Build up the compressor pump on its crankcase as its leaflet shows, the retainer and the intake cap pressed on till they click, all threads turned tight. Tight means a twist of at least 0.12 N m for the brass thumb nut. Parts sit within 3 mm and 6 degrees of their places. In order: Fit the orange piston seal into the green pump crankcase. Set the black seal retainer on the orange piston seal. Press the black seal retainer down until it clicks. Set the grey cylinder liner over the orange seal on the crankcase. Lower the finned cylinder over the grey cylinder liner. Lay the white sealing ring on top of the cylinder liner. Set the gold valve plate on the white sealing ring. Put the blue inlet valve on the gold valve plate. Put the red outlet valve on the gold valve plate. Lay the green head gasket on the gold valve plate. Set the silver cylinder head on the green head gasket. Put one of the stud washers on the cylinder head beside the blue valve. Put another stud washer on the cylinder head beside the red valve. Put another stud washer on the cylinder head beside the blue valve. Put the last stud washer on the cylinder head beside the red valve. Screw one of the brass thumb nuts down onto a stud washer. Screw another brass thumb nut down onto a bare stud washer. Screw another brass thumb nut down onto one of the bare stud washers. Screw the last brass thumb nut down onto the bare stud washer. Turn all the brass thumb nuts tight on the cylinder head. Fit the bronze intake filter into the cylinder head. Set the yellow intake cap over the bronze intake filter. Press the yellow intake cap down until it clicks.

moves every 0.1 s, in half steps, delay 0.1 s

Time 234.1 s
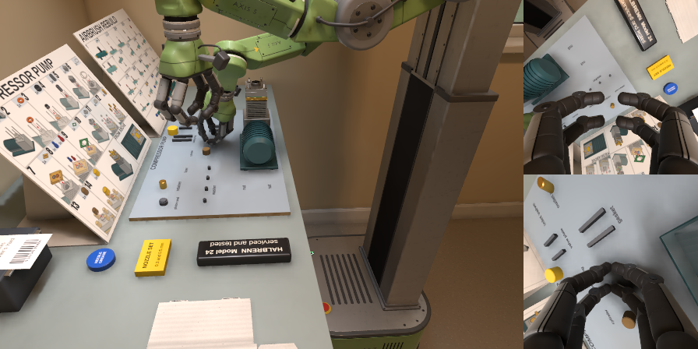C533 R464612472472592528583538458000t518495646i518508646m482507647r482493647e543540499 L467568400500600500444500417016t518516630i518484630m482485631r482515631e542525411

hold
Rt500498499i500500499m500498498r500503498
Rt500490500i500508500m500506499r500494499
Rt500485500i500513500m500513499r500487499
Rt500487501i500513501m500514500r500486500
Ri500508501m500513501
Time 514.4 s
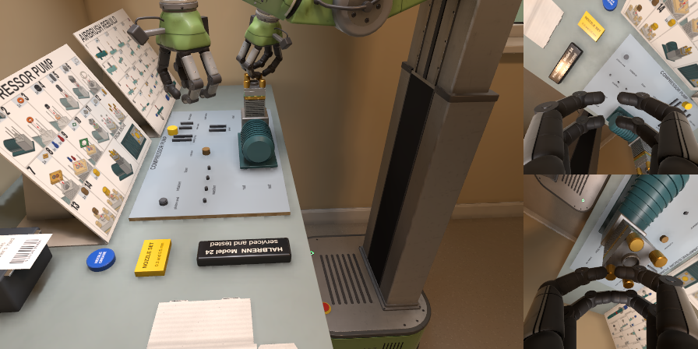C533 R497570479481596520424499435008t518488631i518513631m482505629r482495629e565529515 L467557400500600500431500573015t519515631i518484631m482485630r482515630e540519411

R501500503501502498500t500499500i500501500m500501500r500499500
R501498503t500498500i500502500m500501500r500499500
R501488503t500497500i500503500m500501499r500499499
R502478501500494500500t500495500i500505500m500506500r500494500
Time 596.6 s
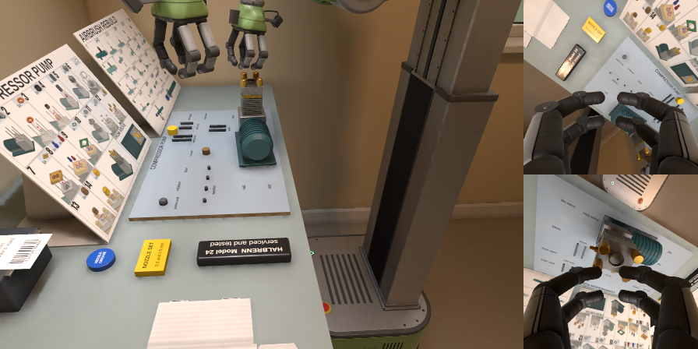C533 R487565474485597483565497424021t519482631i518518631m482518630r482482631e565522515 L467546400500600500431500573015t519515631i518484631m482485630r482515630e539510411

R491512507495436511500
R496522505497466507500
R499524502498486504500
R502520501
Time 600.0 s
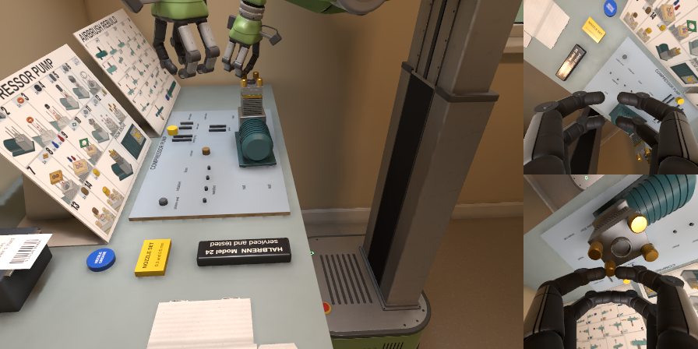C533 R484570481476596513453500412010t518487631i518513630m482505629r482495629e563527513 L468546400500600500431500573015t519515631i518484631m482485630r482515630e539510411

hold
hold
hold
hold
R504502506500526500500
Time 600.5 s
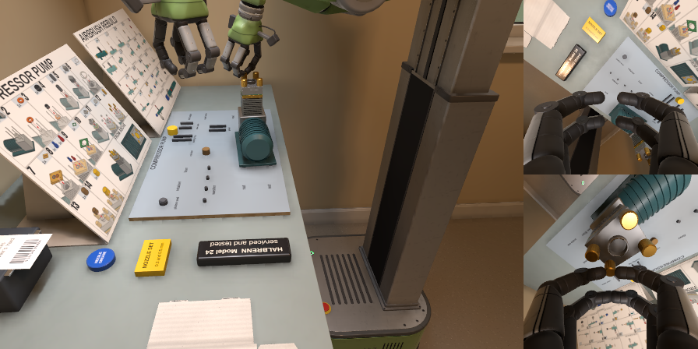C533 R484570481476596514448500415010t518487631i518513630m482505629r482495629e562527513 L468546400500600500431500573015t519515631i518484631m482485630r482515630e539510411

R505502509500548500500
R503502508500538500500
hold
hold
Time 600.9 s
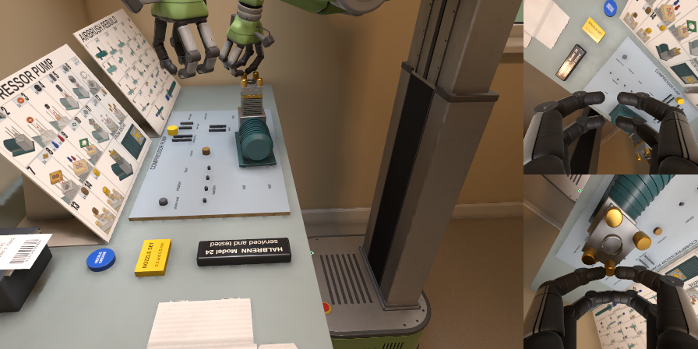C533 R485570482480596519430499429010t518487632i518513630m482505629r482495629e560527511 L467546400500600500431500573015t519515631i518484631m482485630r482515630e539510411

hold
hold
R501500503 L501494503
hold
hold
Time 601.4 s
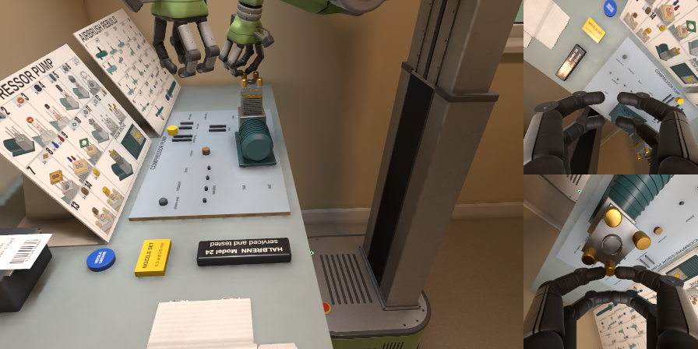C533 R485570482480596519430500429010t518487632i518513630m482505629r482495629e560527511 L467546400500600500431500573015t519515631i518484631m482485630r482515630e539510411

hold
Rt501513491i499482490m500483489r500517489
R502502505500502500500t500502499i500496499m500496499r500504499
Rt500499500i500501500m500501500r500499500
R500504504500502500500t500498500m500502500r500498500
Rt500497500i500502500m500503499r500497499
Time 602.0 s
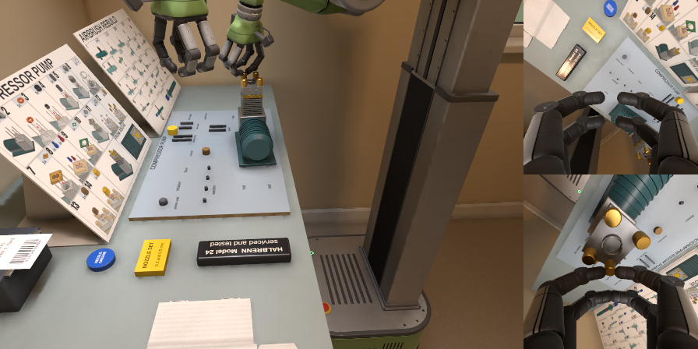C533 R485570482480596519429499429011t518486631i518513630m482507630r482494630e560527511 L468546400500600500431500573015t519515631i518484631m482485630r482515630e539510411

Rt500497500i500503500m500503499r500497499
Rt500494500i500507501m500509500r500491500
Rt500497500i500508501r500491501
Rt500500499i500504500m500507501
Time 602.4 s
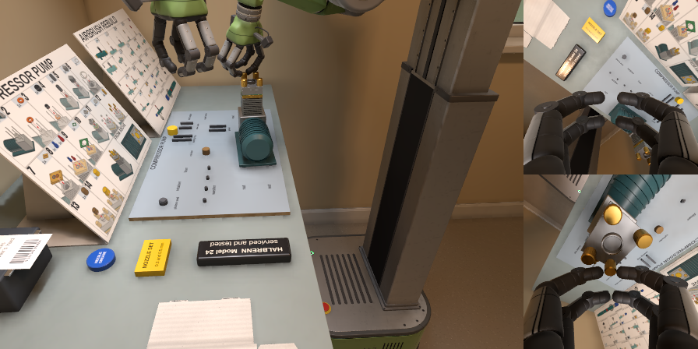C533 R484571482480596519429499430020t518481632i518518630m482512629r482488630e560527511 L467546400500600500431500573015t519515631i518484631m482485630r482515630e539510411

R504496500t500501499i500501500r500496501
R503484499t500499499i500501500m500504501r500496500
R495472496t500498500i500499500
R472468473500502500500
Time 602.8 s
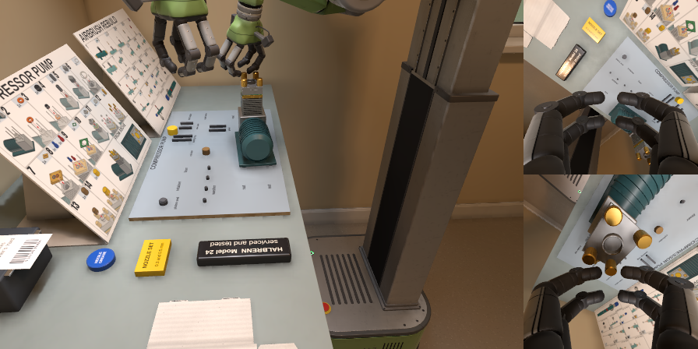C533 R485568482480596519429499429024t518481630i518521630m482518630r482482630e559526511 L467546400500600500431500573015t519515631i518484631m482485630r482515630e539510411

R450476449
R433500431
R428534427
R439570438498502499500
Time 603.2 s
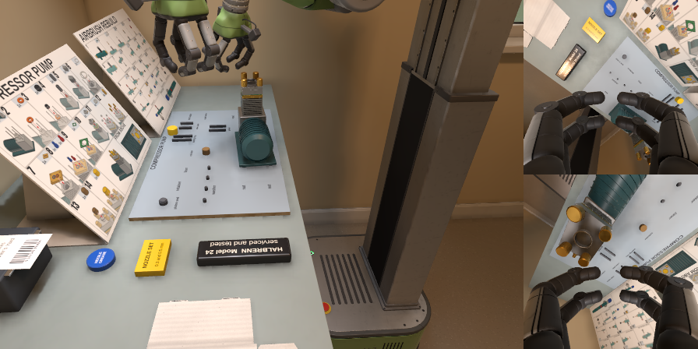C533 R474567471481596520428500430024t518480631i518520630m482520631r482480630e545524500 L467546400500600500431500573015t519515631i518484631m482485630r482515630e539510411

R453594452
R465608464
R468610467497500501500
R475608472
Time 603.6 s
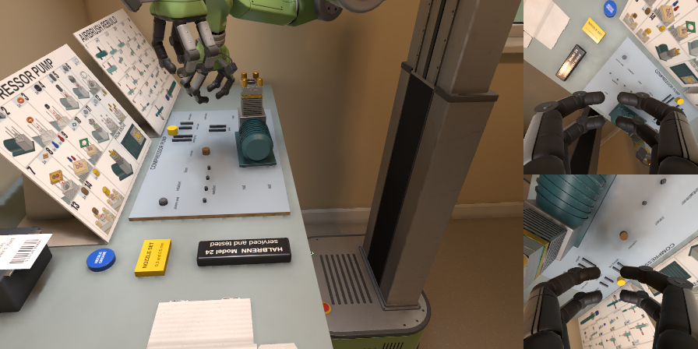C533 R463586461483596520427501431024t518480631i518520630m482520631r482480630e536529493 L467546400500600500431500573015t519515631i518484631m482485630r482515630e539510411

R479598476
R490574487497500503500 L502498501
R497548497
R502524501
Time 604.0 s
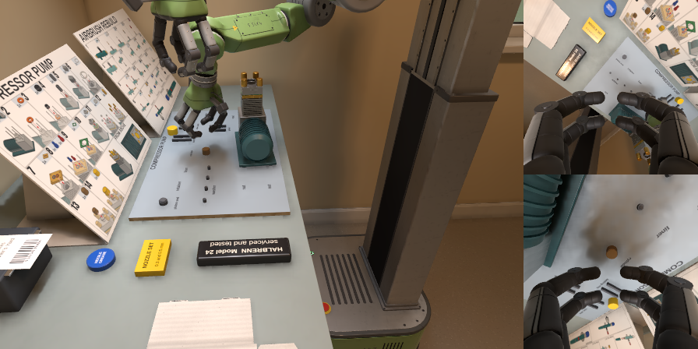C533 R459604456483596520427501432024t518480631i518520630m482520631r482480630e531530490 L467546400500600500431500573015t519515631i518484631m482485630r482515630e539510411

R503508503497500501500
hold
hold
hold
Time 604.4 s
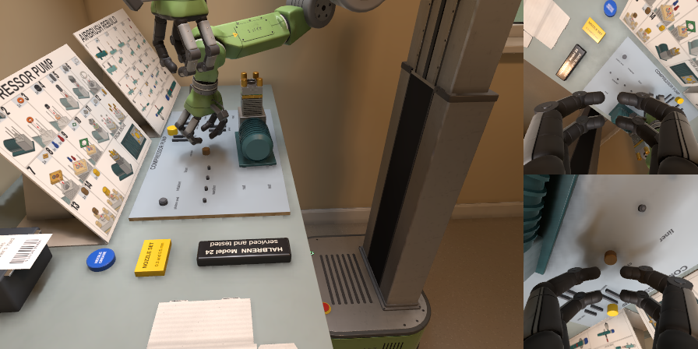C533 R459606457482597519427500432024t518480631i518520630m482520631r482480630e532530490 L468546400500600500431500573015t519515631i518484631m482485630r482515630e539510411

hold
hold
hold
R502502501
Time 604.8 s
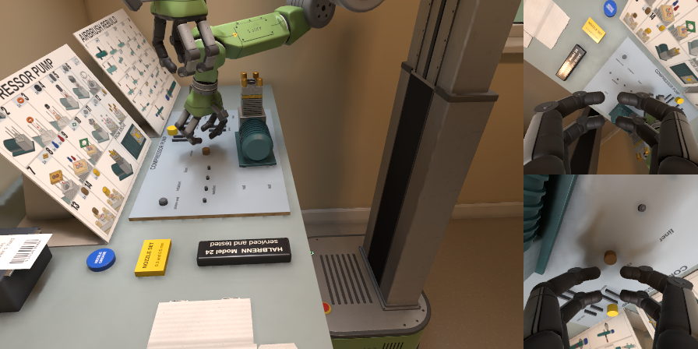C533 R459606457482597519427500432024t518480631i518520630m482520631r482480630e532531490 L467546400500600500431500573015t519515631i518484631m482485630r482515630e539510411

R502508501
R501518503
R499524502
R499524502
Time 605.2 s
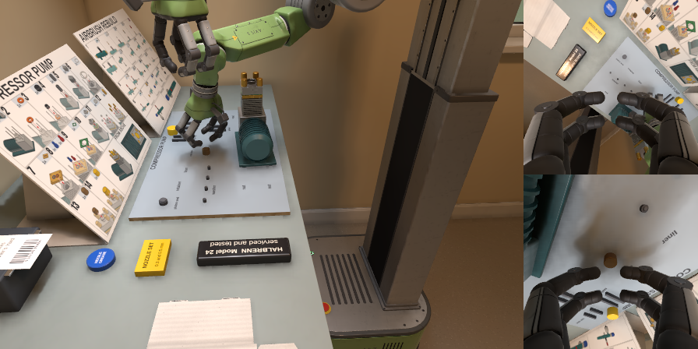C533 R459610457482597519427500432024t518480631i518520630m482520631r482480630e531531489 L468546400500600500431500573015t519515631i518484631m482485630r482515630e539510411

R502520501
R502514501
R502510501
hold
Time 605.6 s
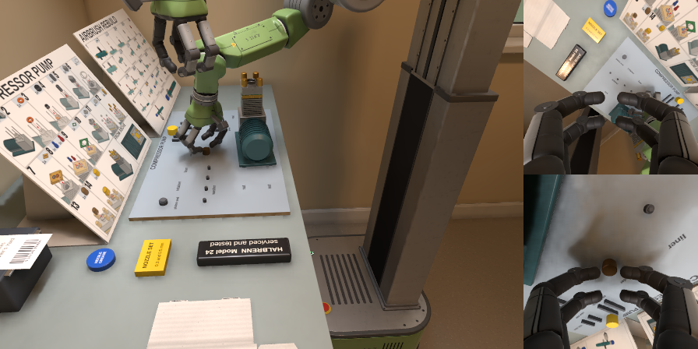C533 R459613456482597519427500432024t518480631i518520630m482520631r482480630e530531489 L467546400500600500431500573015t519515631i518484631m482485630r482515630e539510411

hold
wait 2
Rt500504500i500498500m500497500r500503500
Rt500506500i500495500m500495500r500505500
Rm500495500
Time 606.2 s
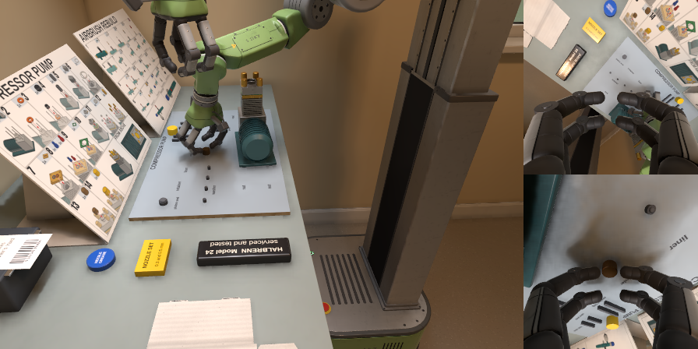C533 R459613456482597519427500432021t518482631i518519630m482519631r482481630e530531489 L467546400500600500431500573015t519515631i518484631m482485630r482515630e539510411

Rt500504500i500495500m500495500r500505500
Rt500498500i500501500m500495500r500505500
Ri500501500m500495500r500505500
Rm500495500r500505500
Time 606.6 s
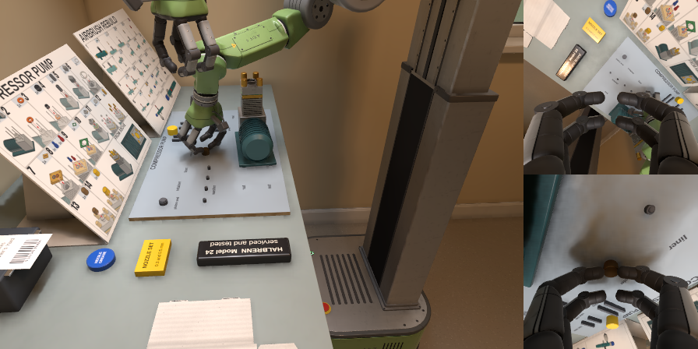C533 R459613456482597519427500432016t518484631i518517631m482513631r482487630e530531489 L468546400500600500431500573015t519515631i518484631m482485630r482515630e539510411

Rm500495500r500505500
Rm500495500r500505500
Rm500495500r500505500
Rt500503499i500497499m500498499r500502499
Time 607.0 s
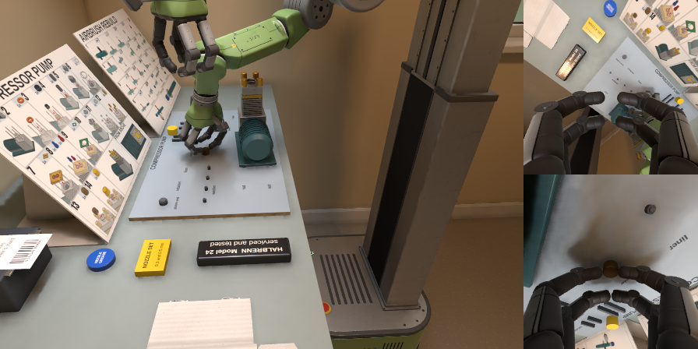C533 R459614457482597519427500432018t518483631i518517631m482507631r482493631e530531489 L467546400500600500431500573015t519515631i518484631m482485630r482515630e539510411

Rt500506498i500493497m500495496r500505497
Rt500506500i500495500m500497499r500503499
Rt500502500i500499500m500498499r500502499
Rt500503499i500495498m500495498r500505498
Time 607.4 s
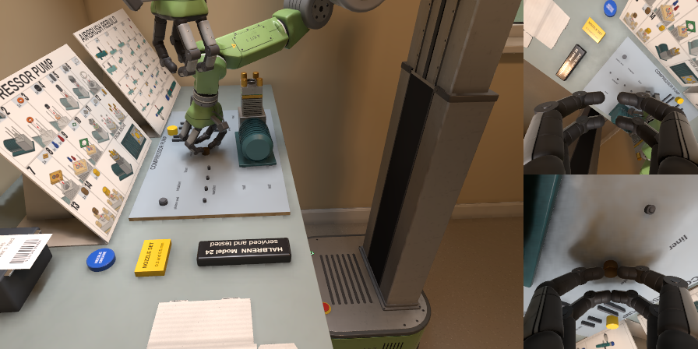C533 R459613456482597519427500432015t518485631i518516631m482506631r482494631e530531489 L468546400500600500431500573015t519515631i518484631m482485630r482515630e539510411

Rt500505497i500492496m500492496r500507496
hold
Rt500506497i500491496m500491496r500508496
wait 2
R501492503e503516503
R503474503e508516506
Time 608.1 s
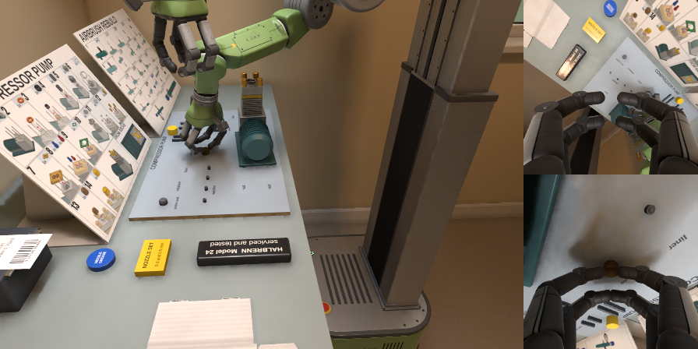C533 R459613457482597519427500432015t518486631i518516631m482505631r482494631e530532489 L467546400500600500431500573015t519515631i518484631m482485630r482515630e539510411

R508442506500504500500
R512414507500510500500
R521398513500516500500
R526386515500520500500
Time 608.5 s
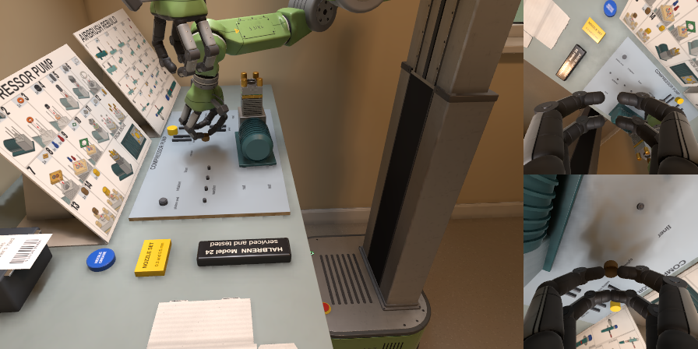C533 R461597458483597519423499436014t518486631i518516631m482505631r482494631e534532492 L467546400500600500431500573015t519515631i518484631m482485630r482515630e539510411

R527382518501522498500
R527384518501522498500
R525384517501524498500
R530386517501524498500
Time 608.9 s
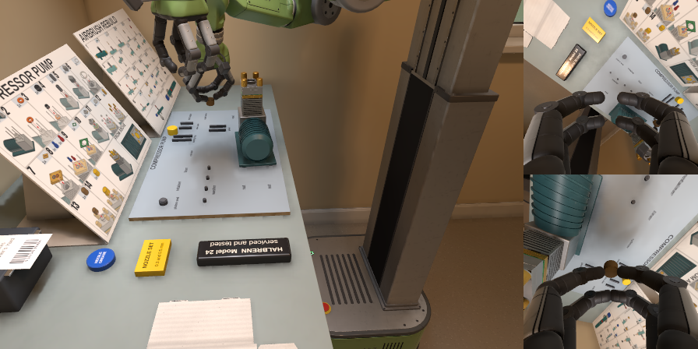C533 R467573461486597521414499449014t518486631i518516631m482505631r482494631e536528494 L467546400500600500431500573015t519515631i518484631m482485630r482515630e539510411

R542396524501524498500
R557414535503524499500
R578456547503524499500
R592498555503522497500
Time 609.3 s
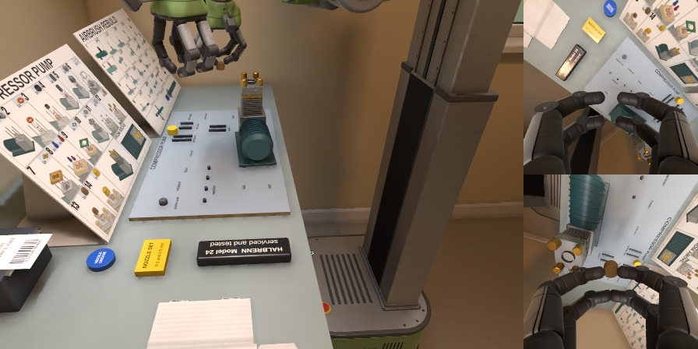C533 R478556468489597522407498463014t518486631i518516631m482505631r482494631e543520498 L467546400500600500431500573015t519515631i518484631m482485630r482515630e539510411

R588532554503520497500
R569548544503516499500
R541550526501510498500
R518538510
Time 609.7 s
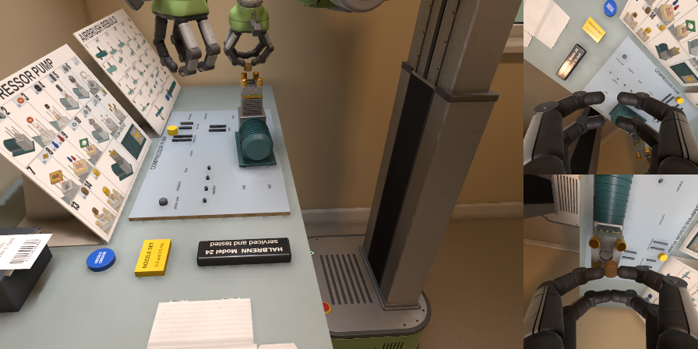C533 R492564477493597524404499474014t518486631i518516631m482505631r482494631e555526507 L468545400500600500431500573015t519515631i518484631m482485630r482515630e539510411

R504520502
R502508501
R502500501
hold
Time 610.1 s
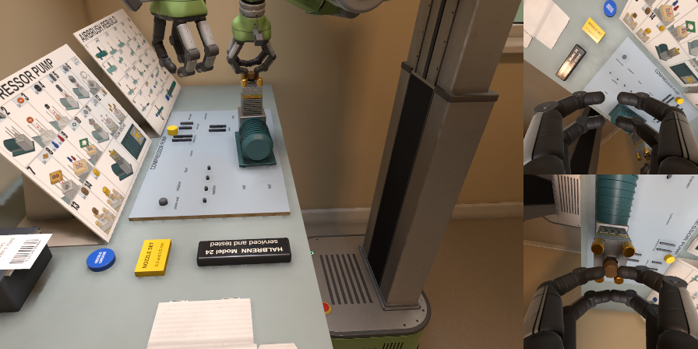C533 R492567477493597524403500474014t518486631i518516631m482505631r482494631e555528507 L467546400500600500431500573015t519515631i518484631m482485630r482515630e539510411

hold
hold
hold
hold
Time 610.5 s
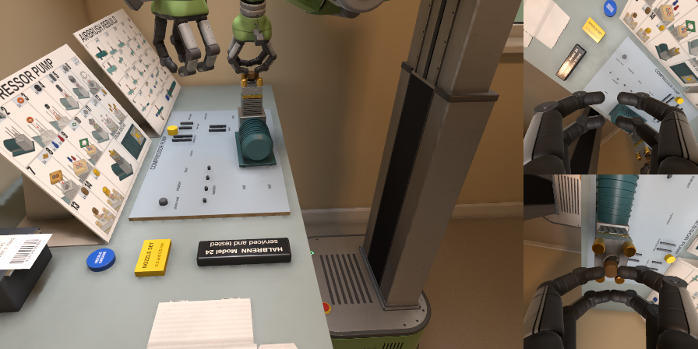C533 R492567477493597524403500474014t518486631i518516631m482505631r482494631e555528507 L468546400500600500431500573015t519515631i518484631m482485630r482515630e539510411

hold
R502496501
R504494502
Re506456502
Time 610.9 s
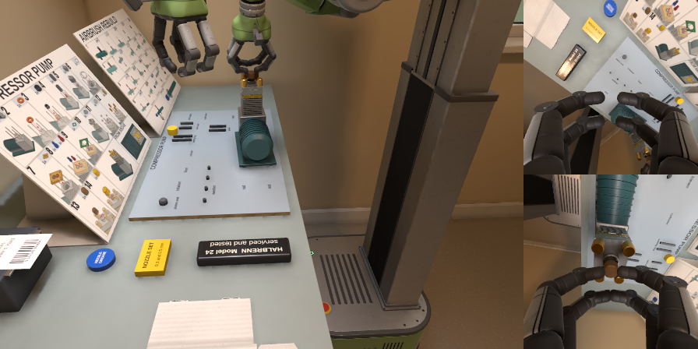C533 R492567477493597524403500474014t518486631i518516631m482505631r482494631e555527507 L467546400500600500431500573015t519515631i518484631m482485630r482515630e539510411

R502498501
hold
hold
R502504501490500498500
R502510501481500494500
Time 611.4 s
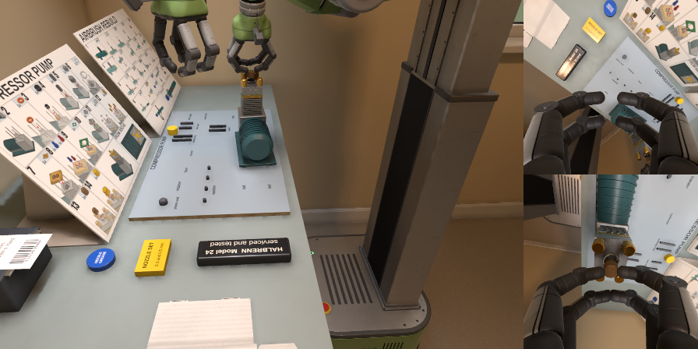C533 R492567477494597522403500474014t518486631i518516631m482505631r482494631e555528507 L467546400500600500431500573015t519515631i518484631m482485630r482515630e539510411

R502514501483500495500
R502514501
R502510501
hold
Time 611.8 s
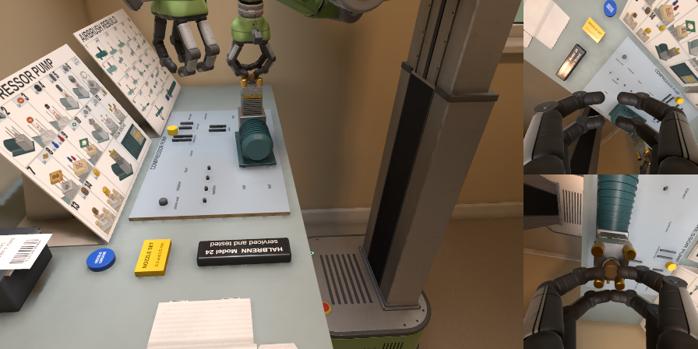C533 R492570477496599515403500474014t518486631i518516631m482505631r482494631e556531508 L467546400500600500431500573015t519515631i518484631m482485630r482515630e539510411

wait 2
R504500502t500503498i500495498m500496498r500504498
R504498502t500500501i500499500m500499500r500501500
R504492502t500499500i500501500m500501500r500499500
R502488501t500498500i500502500m500502500r500498500e500484500 Le498502499
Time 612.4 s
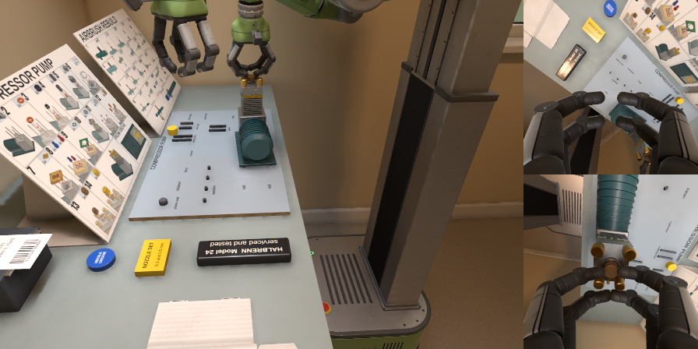C533 R492569477496599515403500474015t518486632i518516631m482506632r482493632e556531508 L467546400500600500431500573015t519515631i518484631m482485630r482515630e539510411

R502486501t500497499i500503499m500502499r500498499
R502488501t500494499i500507499m500511499r500489499
Rt500496499i500505499m500512499
R502496501t500499500i500502500m500510500
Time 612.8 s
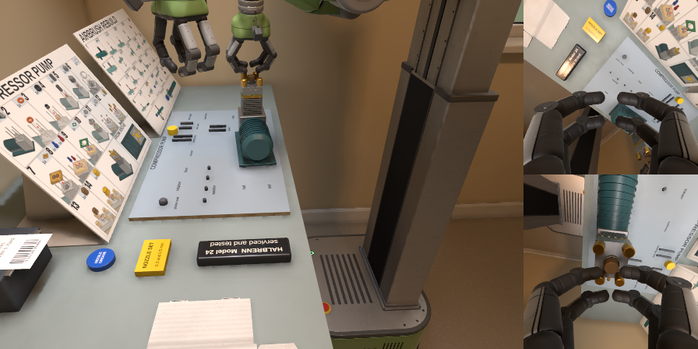C533 R492567477496599515403500474025t518480631i518521630m482514631r482485631e556528508 L468546400500600500431500573015t519515631i518484631m482485630r482515630e539510411

Ri500498500
R502498501i500497500m500501500r500499500
Rt500506500m500497500r500503500
R501500503504500502500t500506500i500495500m500495500r500505500
R501500503506500502500m500495500r500505500
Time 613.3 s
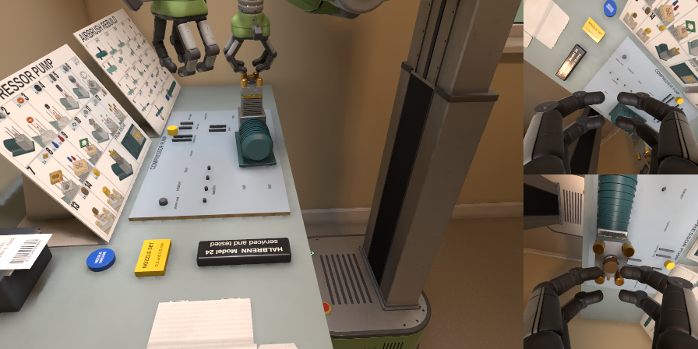C533 R492567477496599515403500474019t518484631i518519630m482517631r482483631e556528508 L467546400500600500431500573015t519515631i518484631m482485630r482515630e539510411

R501500503507500503500t500503500i500495501m500495500r500505500
R501502503507500503500t500502500i500495500m500495500r500505500
R501508503t500503500i500495500m500495500r500505500
R500512504t500503500i500495500m500495500r500505500
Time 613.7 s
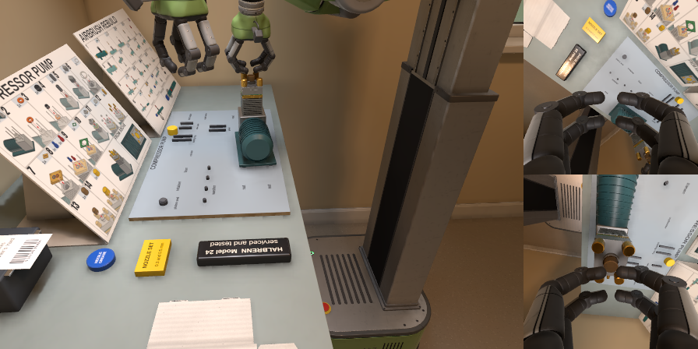C533 R492568477494598520403500474009t518488631i518513631m482511631r482489631e556528508 L467546400500600500431500573015t519515631i518484631m482485630r482515630e539510411

R500514504t500504500i500495500m500494500r500505500
R502514505t500504500i500495500r500505500
R502514505i500495501
R502514505t500503500
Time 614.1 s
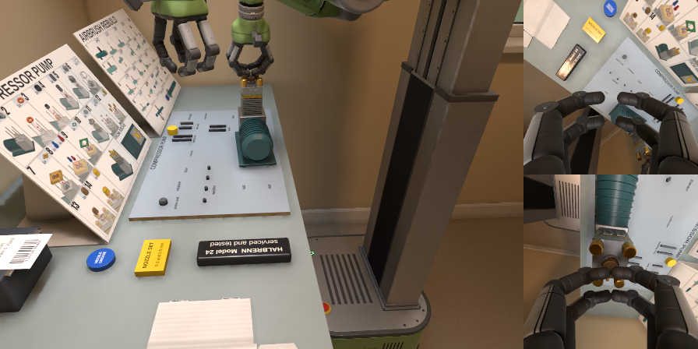C533 R492570478494598520403499474000t518493630i518508630m482507632r482493631e556530508 L468546400500600500431500573015t519515631i518484631m482485630r482515630e539510411

R503516503t500501499i500497498m500494496r500506496
R503520503t500506496i500490494m500486491r500513491
Rt500510493i500484489m500480485r500519485
R505516504t500511494i500483489m500479484r500520485
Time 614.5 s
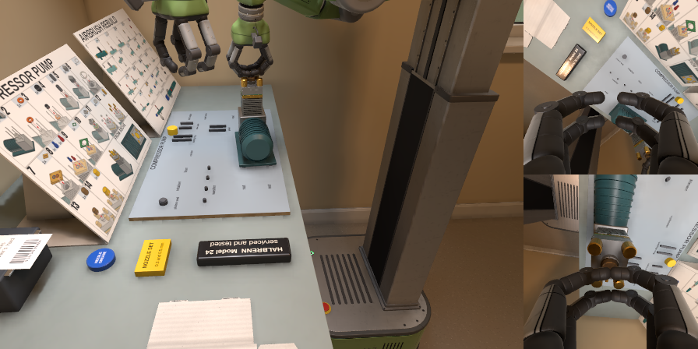C533 R491571478494598519403499474000t518494627i518505627m482505631r482495630e556531508 L468546400500600500431500573015t519515631i518484631m482485630r482515630e539510411

Rt500510495i500483491m500480485
hold
R505510504t500509496i500484492m500481486r500519487
R505500504t500503499i500492496m500489492r500511492
R498488504503498499500t500490503i500507501m500506498r500494498e498478499
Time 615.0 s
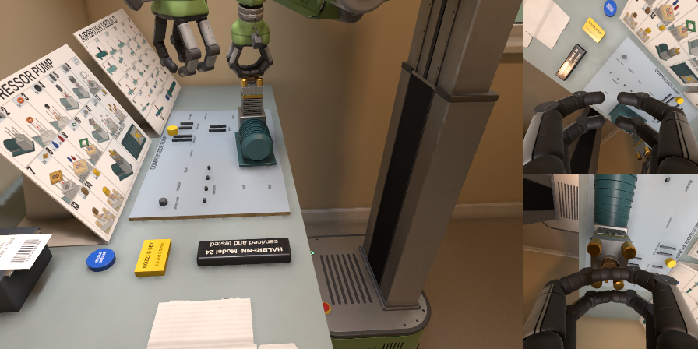C533 R491571478494598519403499474000t518495627i518505627m482505630r482495630e556530508 L468546400500600500431500573015t519515631i518484631m482485630r482515630e539510411

R474472506503488499500t500482504i500518503m500518500r500482501e484464491
R444462509500474500500t500482504i500519503m500519501r500481502e466464484 L504496502
R415474512498462499500t500489502r500486502
R395492513496452500500t500496500
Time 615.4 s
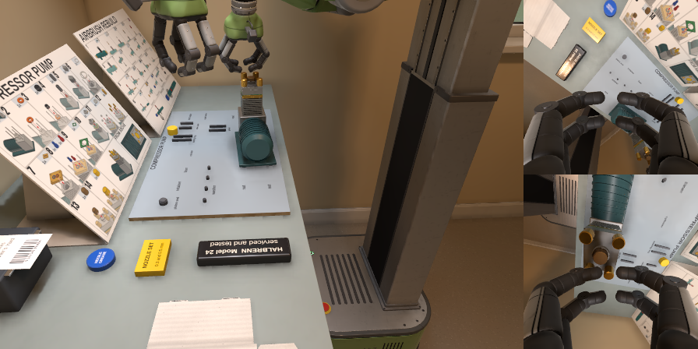C533 R483566479493598518407500462027t518477632i518520630m482520630r482479631e550524506 L468545400500600500431500573015t519515631i518484631m482485630r482515630e539510411

R386508513497446501500t500499499
R388520514499444502500t500500499
R394538515498444504500
R403556514498444504500
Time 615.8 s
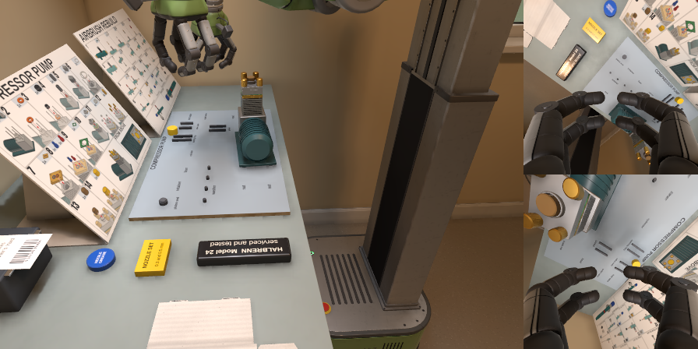C533 R459568482488598513428500431033t518475631i518524631m482524631r482476631e535525502 L467546400500600500431500573015t519515631i518484631m482485630r482515630e539510411

R413570512500446506500
R420580510501446507500
R426586511501446507500
R429588510501448507500
